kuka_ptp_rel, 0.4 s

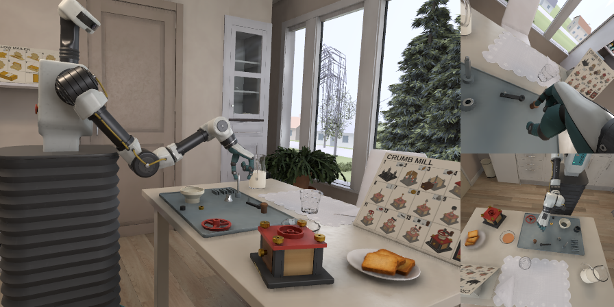R joints 37 -3 86 -13 -84 14, 611 -238 896, 0 0 -100, 96 -28 0, 24, tips 15 19 124, 16 71 125, 7 43 74, -10 40 66, -22 39 59. Torso joints 327. Base. Camera -37 -1325 1143, 47 87 -12, 88 -47 3

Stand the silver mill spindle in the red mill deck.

PTP_REL {A1 5.26, A2 -4.63, A3 -8.24, A4 5.51, A5 3.95, A6 -12.70}
GRIP(24.1)
